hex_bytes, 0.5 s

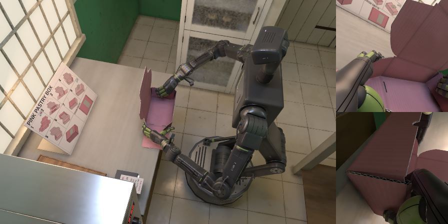R 3 1242 998, -75 64 17, -22 0 -97, 14, tips 13 34 124, 22 64 124, 5 62 123, -12 61 121, -28 63 109. L 3 1234 751, 13 32 94, 99 -2 -13, 96, tips 15 36 106, 22 -131 106, 4 -130 108, -12 -131 104, -31 -125 83. Base. Camera 2075, 4 83 56, 100 -4 0

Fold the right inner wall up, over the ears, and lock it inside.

800800800800800800FFC80080080080080080080080080080080080080080080082981786694581B7B00008008008007F880C807800800800800800800800800800800800800
